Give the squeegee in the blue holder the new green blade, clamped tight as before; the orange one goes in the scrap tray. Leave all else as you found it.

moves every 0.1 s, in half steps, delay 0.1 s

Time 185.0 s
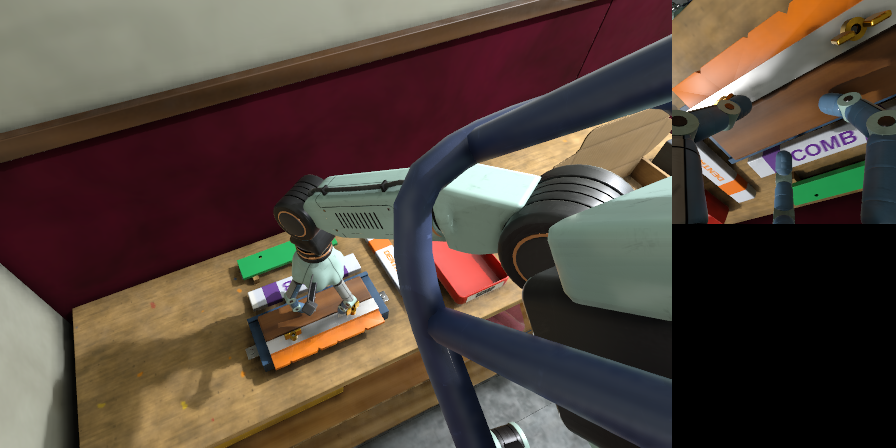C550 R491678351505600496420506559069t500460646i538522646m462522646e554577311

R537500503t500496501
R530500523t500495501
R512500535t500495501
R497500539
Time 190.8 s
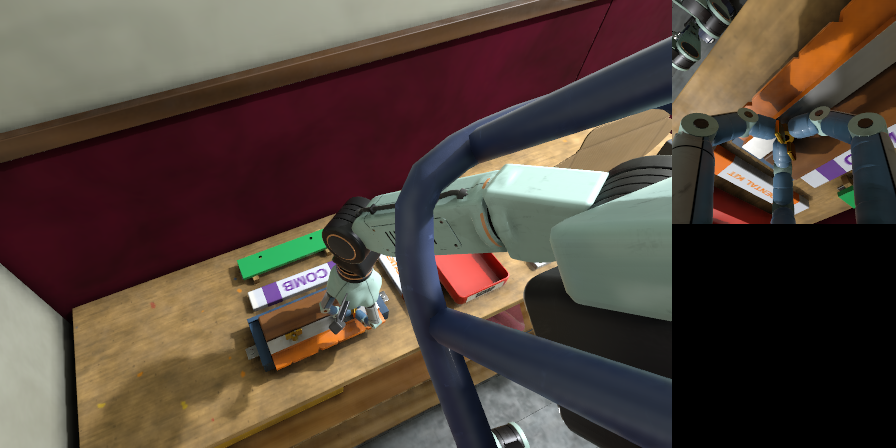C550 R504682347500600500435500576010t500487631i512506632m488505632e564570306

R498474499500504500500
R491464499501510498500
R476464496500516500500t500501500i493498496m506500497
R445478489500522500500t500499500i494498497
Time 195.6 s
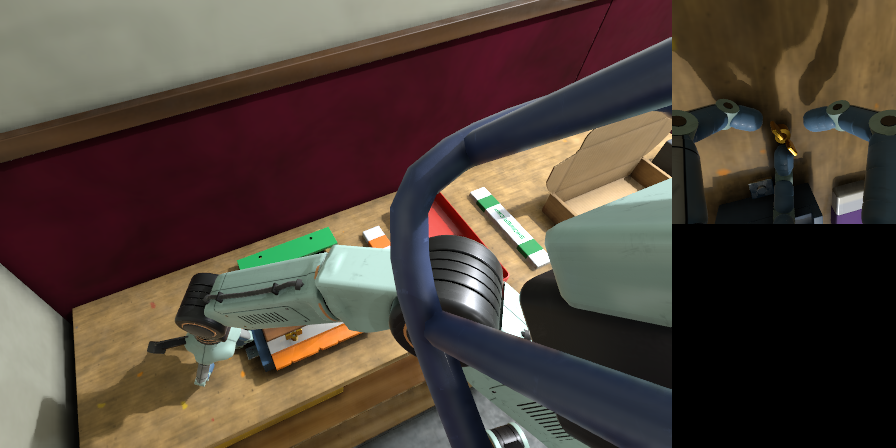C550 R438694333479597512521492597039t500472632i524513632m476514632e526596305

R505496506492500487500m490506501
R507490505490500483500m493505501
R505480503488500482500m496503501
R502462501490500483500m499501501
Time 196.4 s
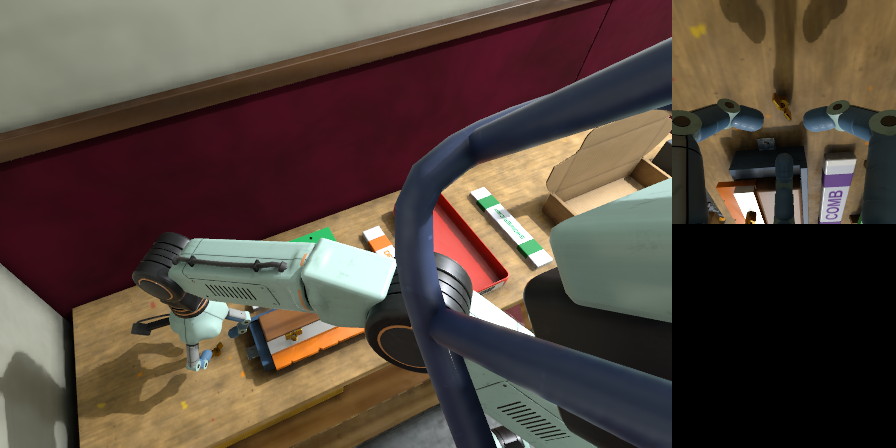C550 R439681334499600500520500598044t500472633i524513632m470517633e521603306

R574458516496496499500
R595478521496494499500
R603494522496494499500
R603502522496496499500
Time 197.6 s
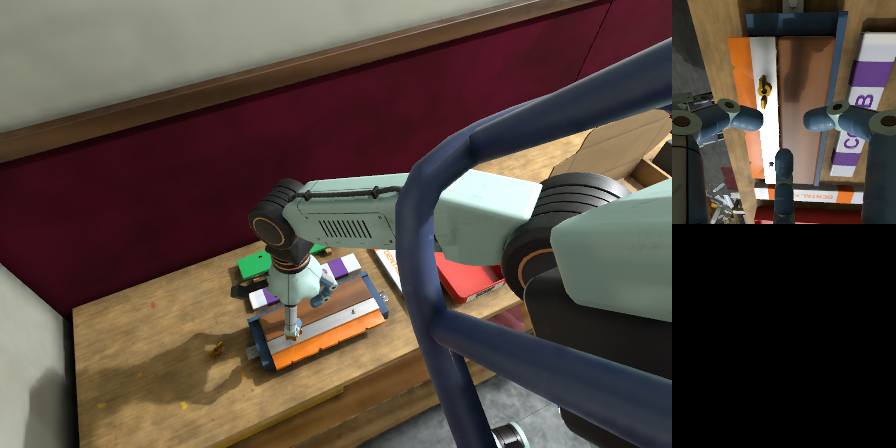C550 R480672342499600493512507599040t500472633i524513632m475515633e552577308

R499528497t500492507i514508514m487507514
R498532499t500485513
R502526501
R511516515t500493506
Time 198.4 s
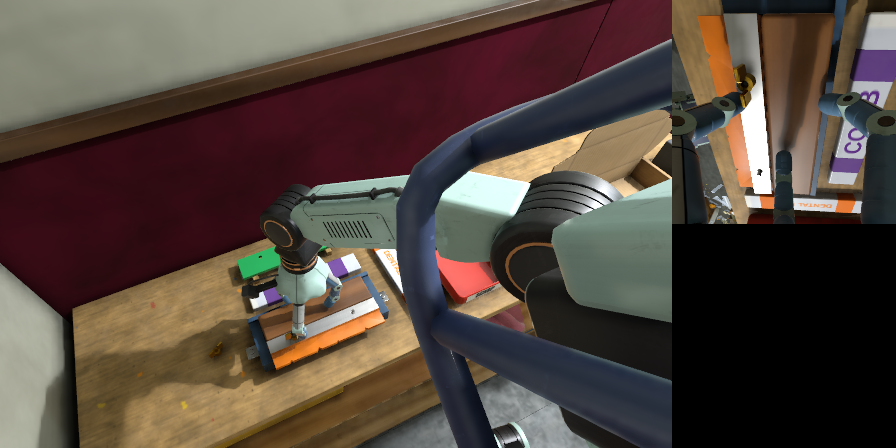C550 R482678347499600493512507599074t500453647i538522646m462522646e550579311

R460500509t500504499
R461500486t500504499
R470500470
R487500459
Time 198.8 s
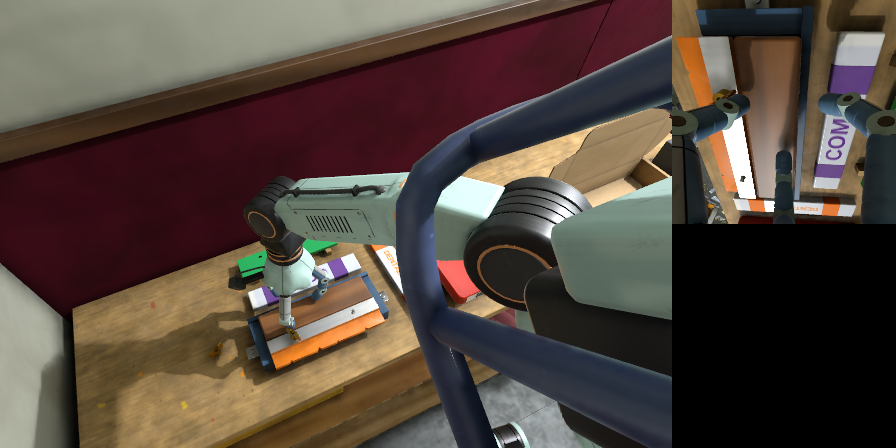C550 R475678349500600493512507599070t500458646i538522646m462522646e545583313

R507500458t500497501
R526500472t500496501
R538500490t500495501
R541500511t500495501
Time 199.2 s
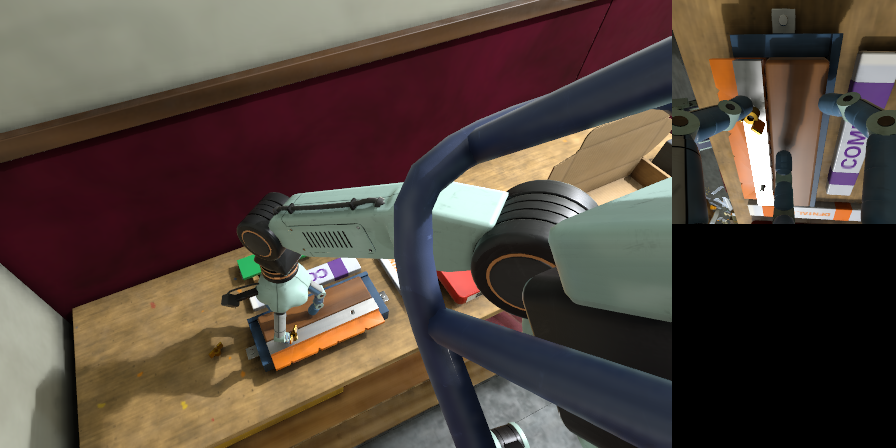C550 R476678342499600493512507599069t500459646i538522646m462522646e547580310

R534500528
R516500540
R497502544
R476500532t500505500
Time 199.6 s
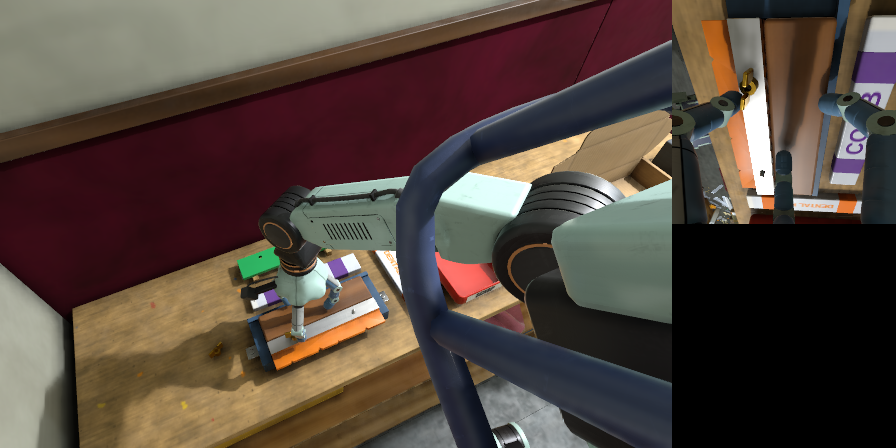C550 R482678346499600493512507599075t500451647i538522646m462522646e551579311

R463500516t500506500
R460500492t500506499
R466500472
R481500460
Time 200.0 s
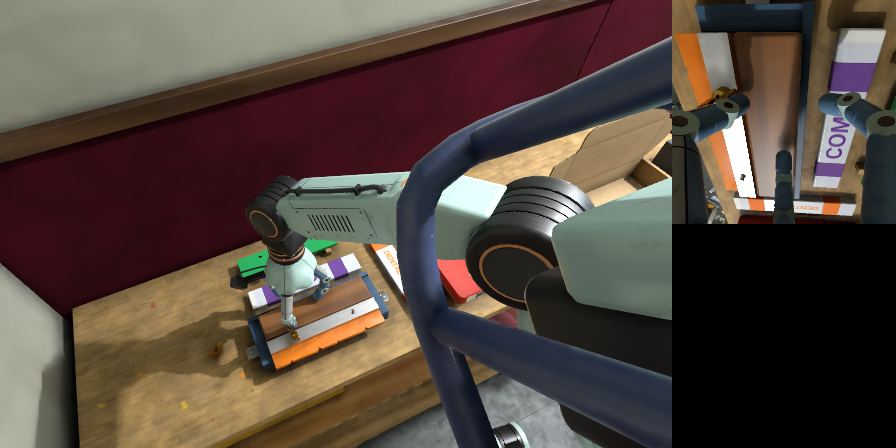C550 R476678350500600493512507599070t500458647i538522646m462522646e546583313

R502500458
R523500470t500496501
R536500486t500495501
R539500507t500495501
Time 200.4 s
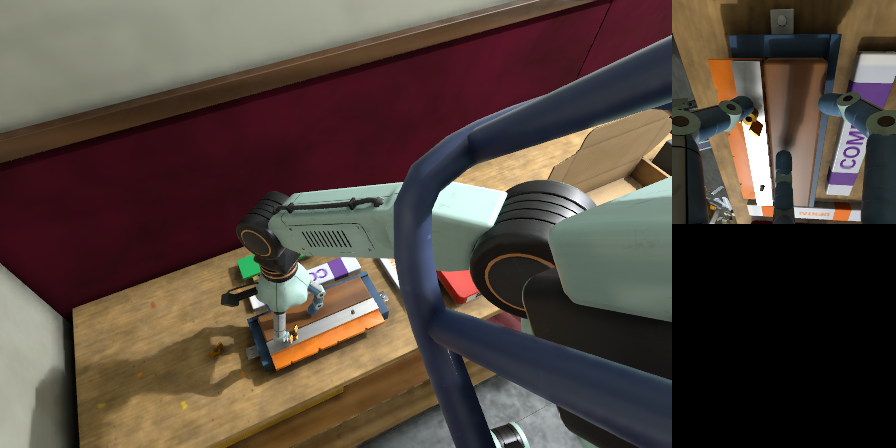C550 R475678342499600493512507599069t500460646i538522646m462522646e547580310

R536500525t500497500
R519500540
R501500544
R481500535t500504500
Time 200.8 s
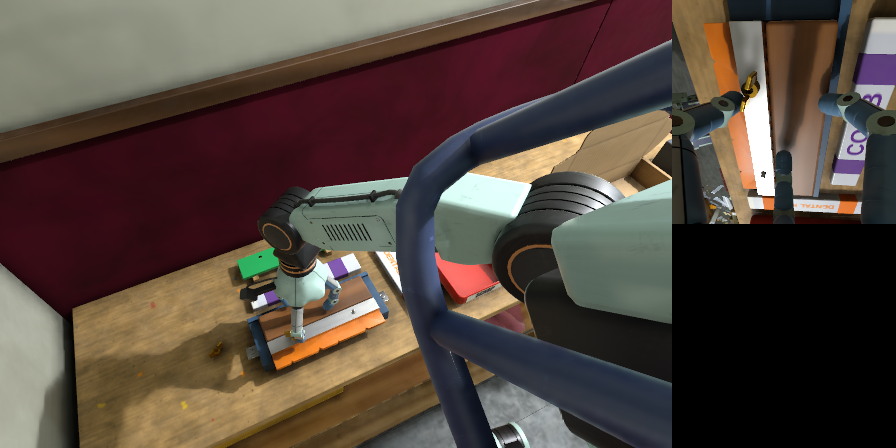C550 R482678346499600493512507599075t500451647i538522646m462522646e551579311

R465500520t500506500
R459502496t500506500
R463502477
R479500464
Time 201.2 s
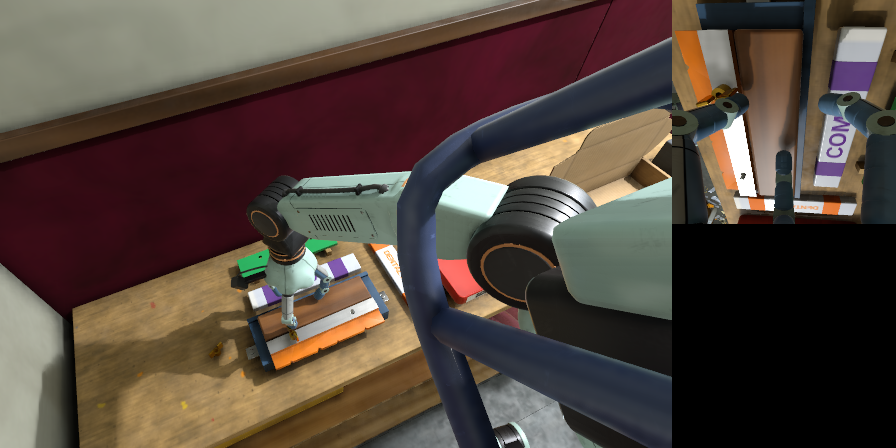C550 R476678350500600493511507599071t500457647i538522646m462522646e546583313

R499500458t500498500
R518500466t500497500
R534500482t500496500
R539500503t500495500
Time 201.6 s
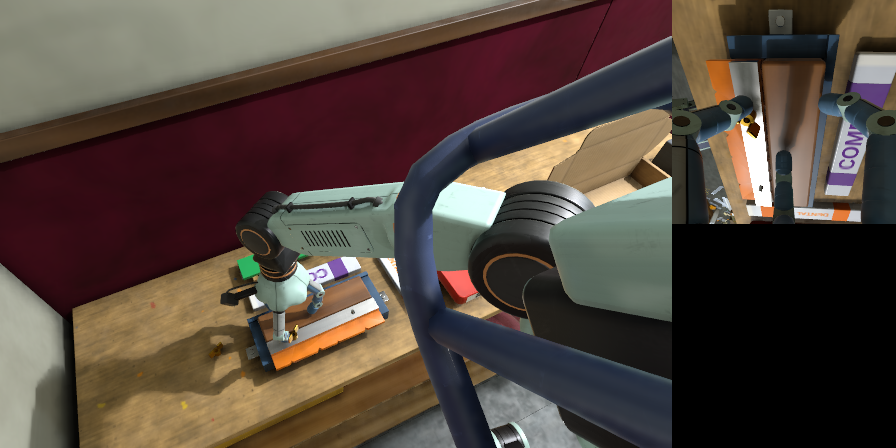C550 R475678342499600493512507599069t500460646i538522646m462522646e547581310

R539500522
R523500537
R504500544
R482500536t500504500
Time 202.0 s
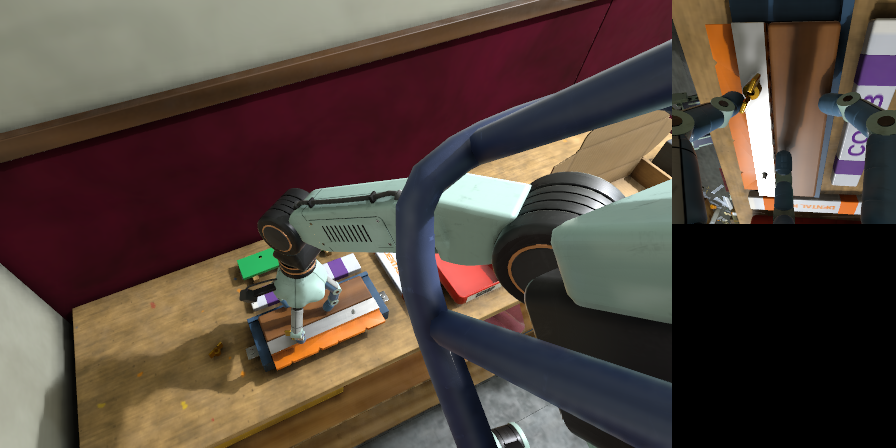C550 R482678345499600493512507599074t500452647i538522646m462522646e551579310

R468500522t500505500
R460500502t500506500
R460500480
R474500463
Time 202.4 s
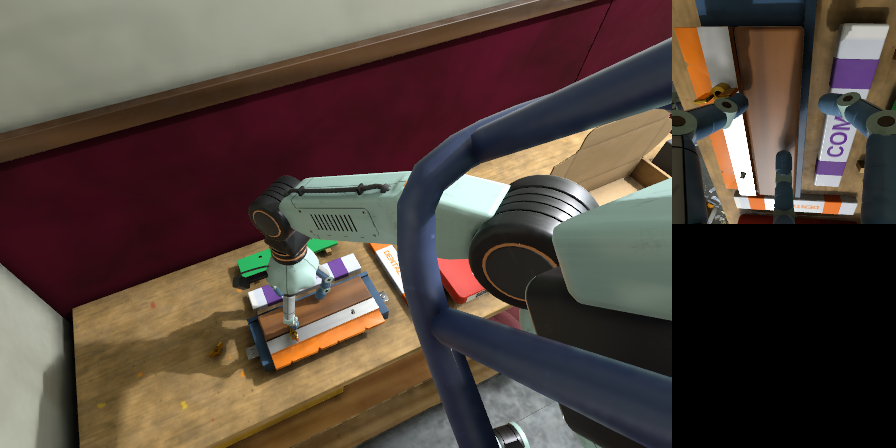C550 R477678350500600493511507599071t500457647i538522646m462522646e546583313

R493500457
R515500464t500497500
R532500478t500496500
R540500498t500495500
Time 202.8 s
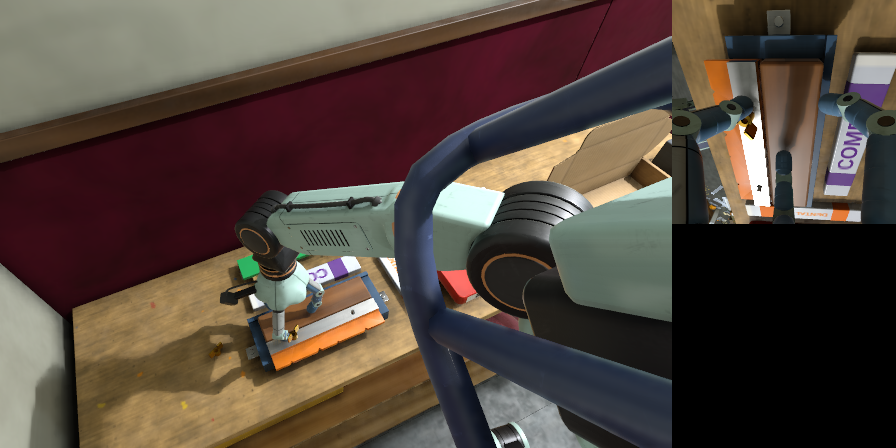C550 R475678343499600493512507599069t500460646i538522646m462522646e546581310

R538500519
R525500534
R509500543
R488500538
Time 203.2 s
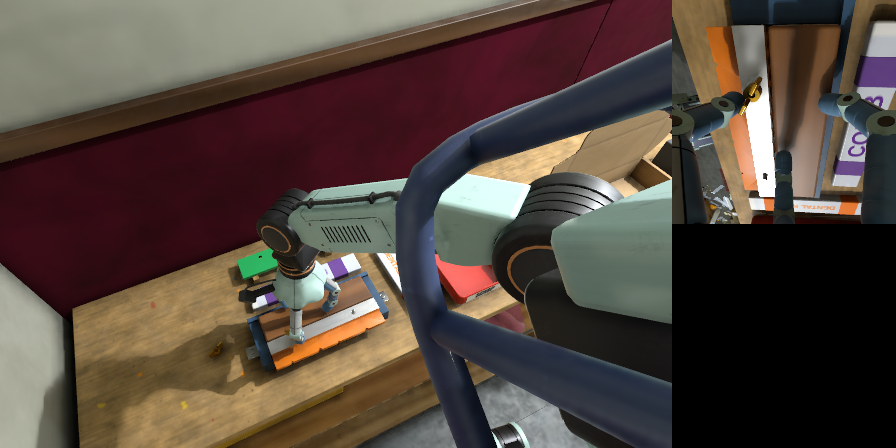C550 R482678345499600493512507599074t500452646i538522646m462522646e551578310

R470500526t500503500
R462502503
R462500484
R477500470
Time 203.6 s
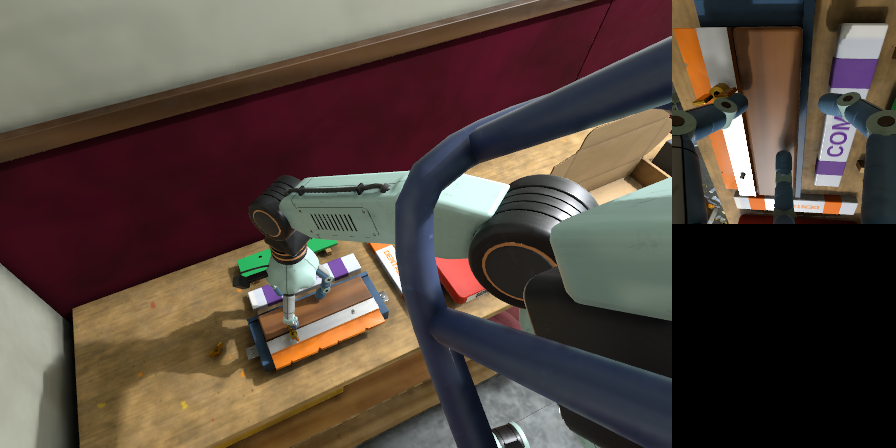C550 R476678350500600493512507599072t500456646i538522646m462522646e545583313

R492500463
R500500476
hold
hold
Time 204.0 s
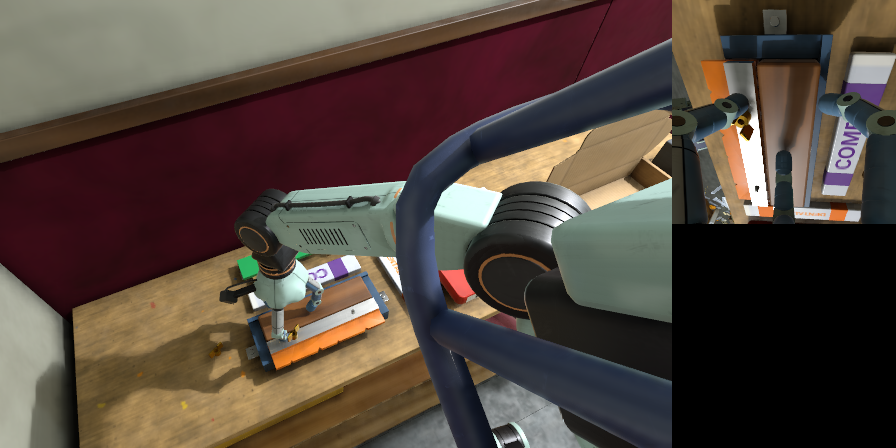C550 R474678344500600493512507599072t500456646i538522646m462522646e545582311

hold
R504500491502492501500t500504496i495497493m505497493
R506500480503486499500t500510492i490494486m510494486
R507500476504484501500t500511487
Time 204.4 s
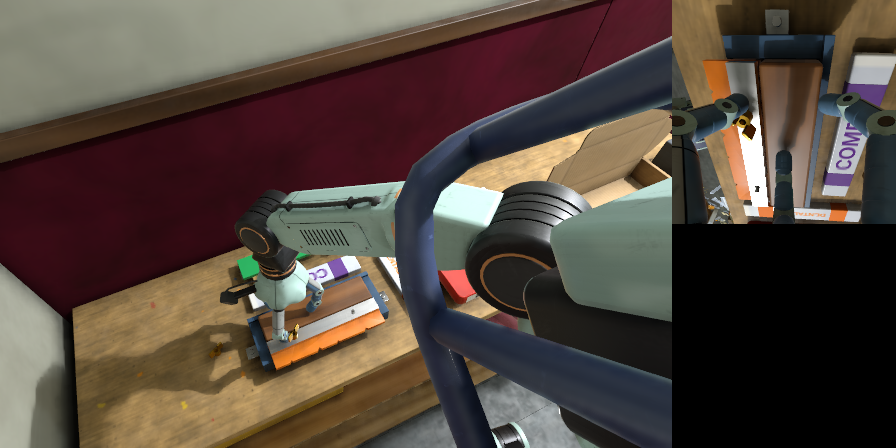C550 R474678343499600494509506599068t500457646i536521645m464521645e546582310

R506500477504482501500t500508495i498499500m502499500
R506500477503482499500t500498500i499500498m501500498
R505500479503484499500t500498500
R505500479504482501500t500500496m502499496
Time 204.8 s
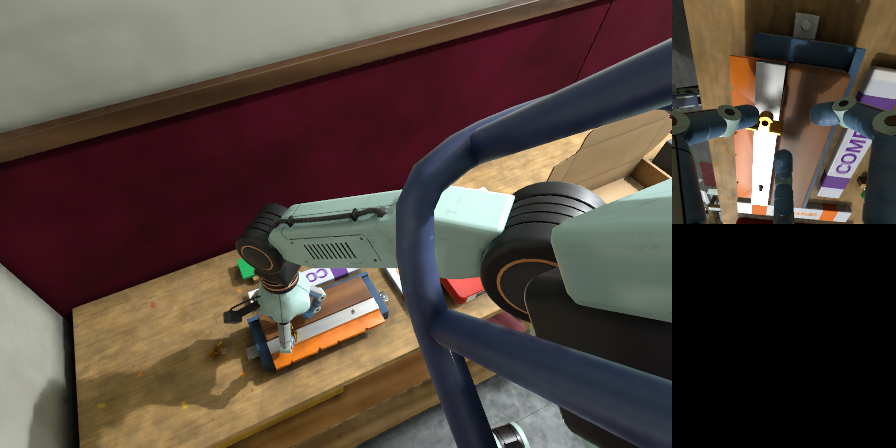C550 R475678338500600497496503600051t500467637i529517637m471517637e547579307

R506500480504484501500t500503497i500500499m500500499
R503504488503492499500t500504498i496498498m504498498
R501510496t500501499i499500499m501500499
R500512500i501500500m499500500
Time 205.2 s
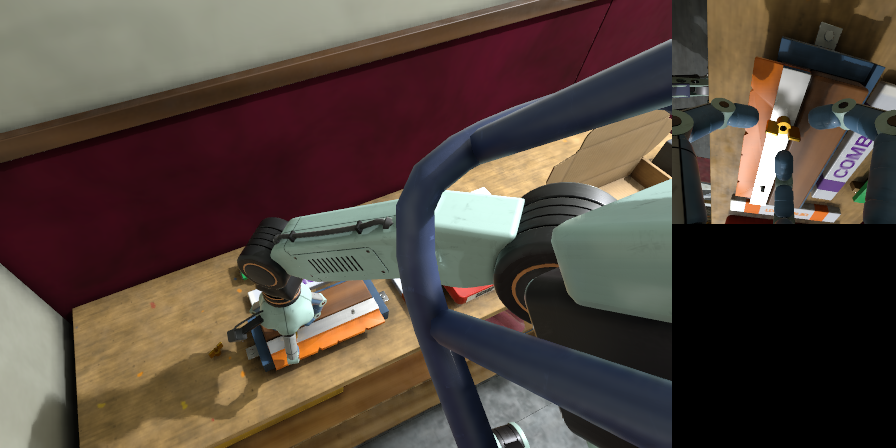C550 R476679334500600500486500599047t500468634i527516633m473516633e549577305

R500512500t500500499i502501501
hold
R500502500
hold
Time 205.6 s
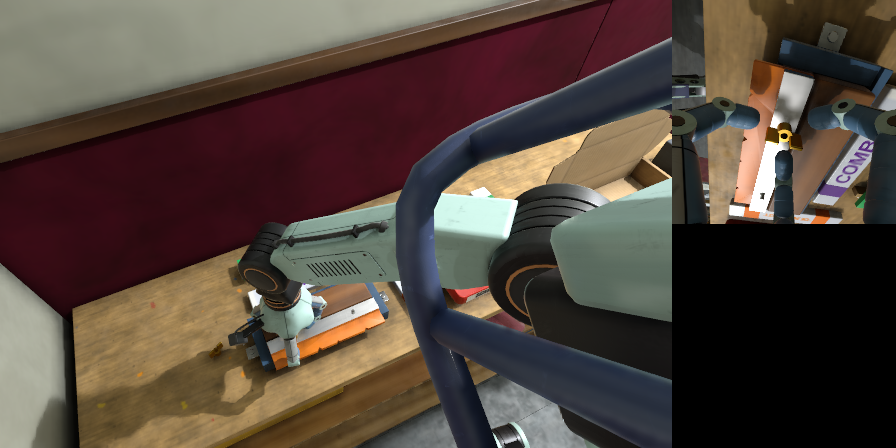C550 R476681334500600500486500599047t500469633i527516633m473515633e548578306

hold
R500500500500536500500
R500500500500568500500
R500500500500552500500
R500500500500518500500
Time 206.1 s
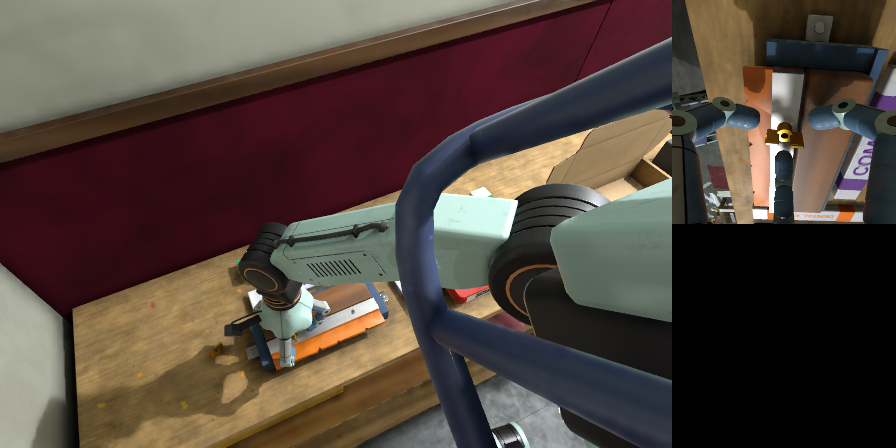C550 R476681334500600500512500599047t500469633i527516633m473515633e548578306

hold
hold
R500504500t500511500i490494500m511494500
R500506500502500501500
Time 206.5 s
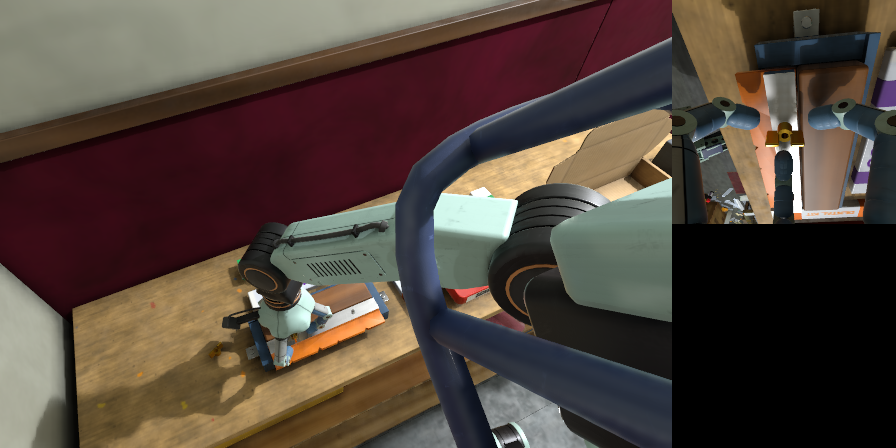C550 R476681334500600500520500598046t500469633i527516633m473515633e548578306

R498506499t500506500i491495500
R498502499t500503500
Rt500502500
hold
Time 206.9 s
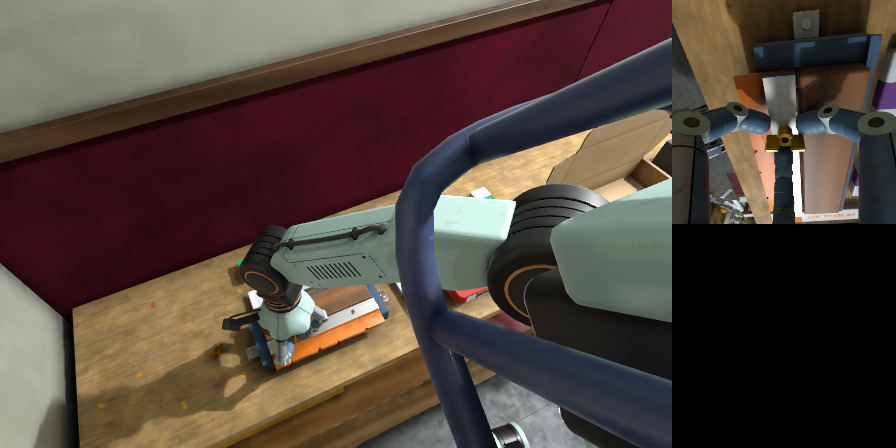C550 R476682334500600500520500598024t500479633i517510633m483510633e548578306

Rt500500499i497498498m503498499
Rt500504500i496497500m504498500
Ri496497500m504498500
Rt500504500i496498500m504498500
Rt500504500i495498500m499500500
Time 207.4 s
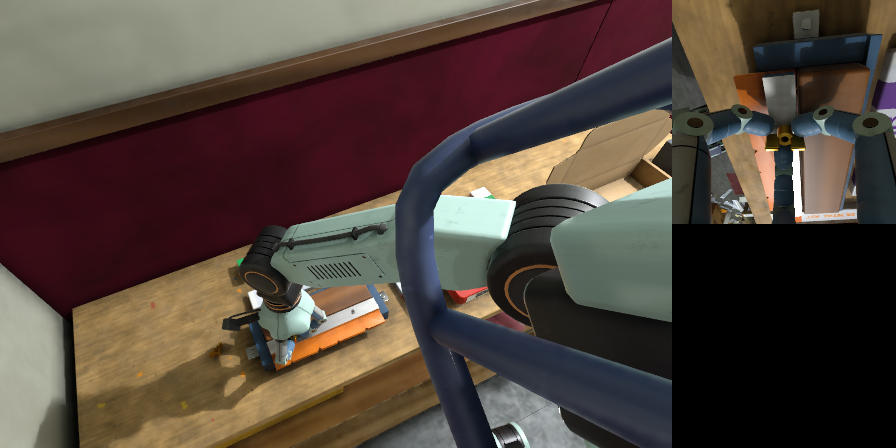C550 R476682334500600500520500598016t500483633i513507633m486508633e548578306

Rt500504500i495498500m499501500
R500500500t500505500i500501500
Rt500505500
Rt500500499i498499499m501499499
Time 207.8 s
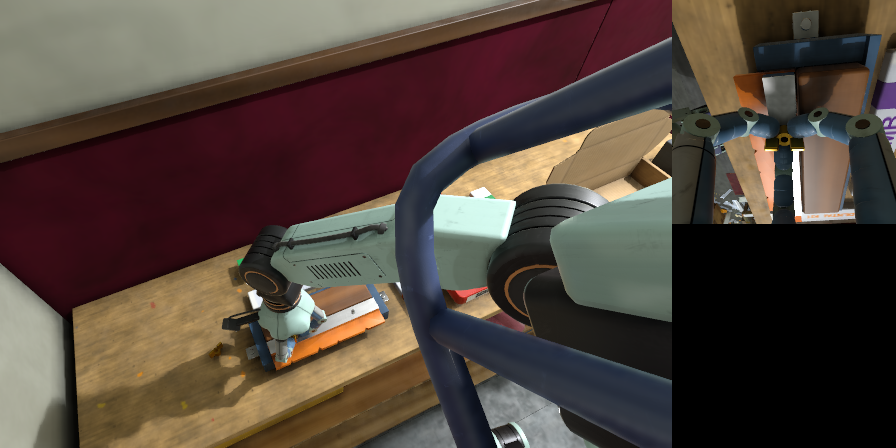C550 R476682334500600500520500598012t500487633i511506633m485508633e548578306

Rt500501498i494496497m504497497
Rt500502497i491495495m507496496
Rt500505497i491495494m508496495
Rt500503498i493497496m506497497
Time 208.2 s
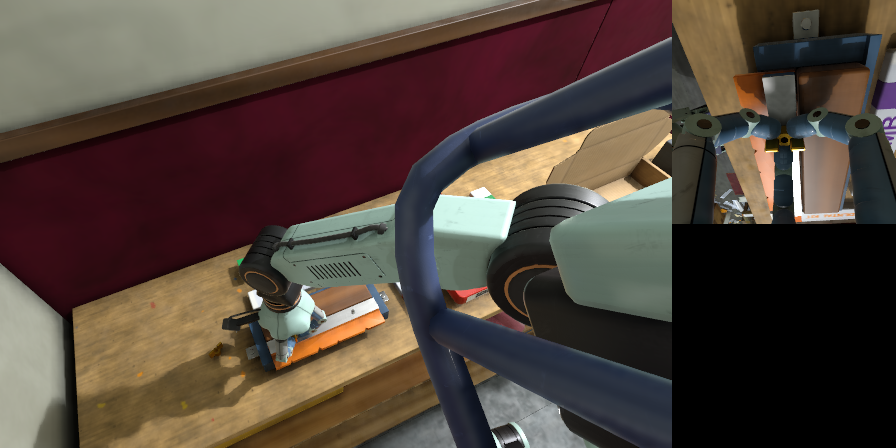C550 R476682334500600500520500598010t500488632i510505632m486507632e548578306

Rt500502499i494498497m505498498
hold
hold
R500488500m505498497
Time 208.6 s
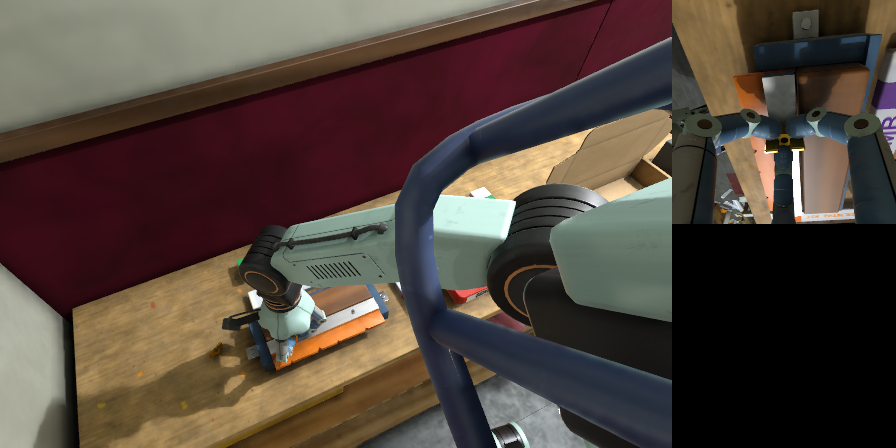C550 R476682334500600500520500598009t500489632i510505633m486507632e548578306

R500476500500498500500
R498468499500496500500
R490466493500494500500
R465476476500490500500
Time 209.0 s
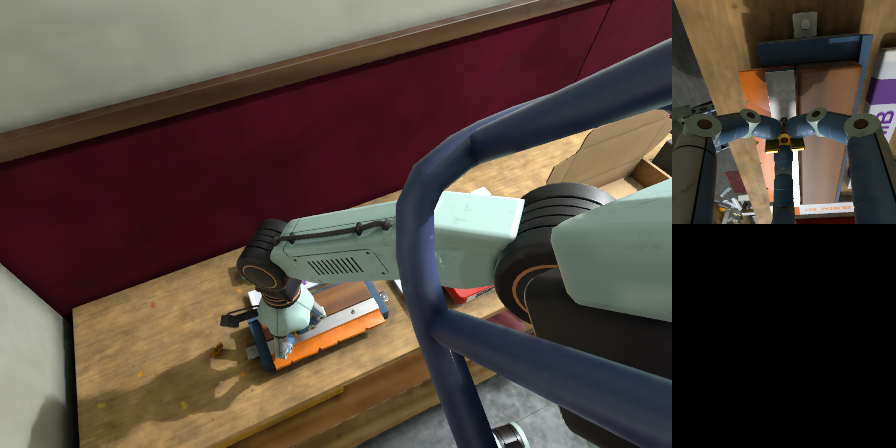C550 R476677334500600500518500598009t500489632i510505633m486507633e549577304

R442488458500486500500
R426496449500484500500
R421502446500484500500i493499496
R420510443500482500500
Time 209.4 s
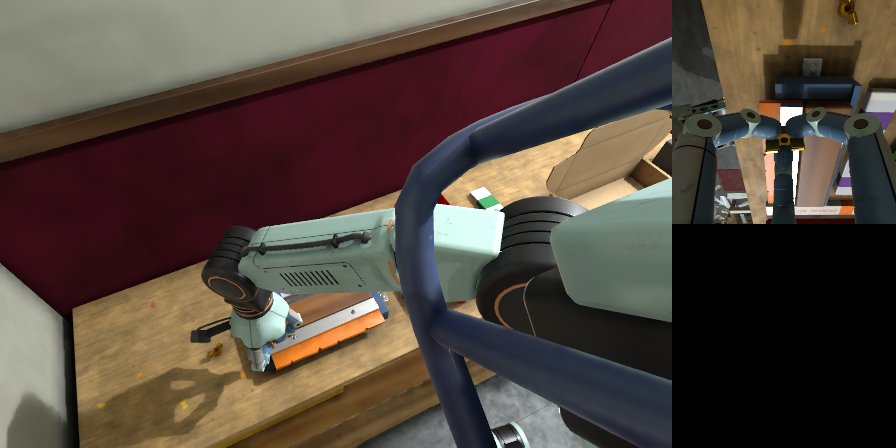C550 R462674325500600500507500600009t500489632i510505633m486507632e539582301

R427522448499480502500
R448550462499482502500
R469576479499482502500m506498496
R487574491499484502500t500503498i492498495m507497495
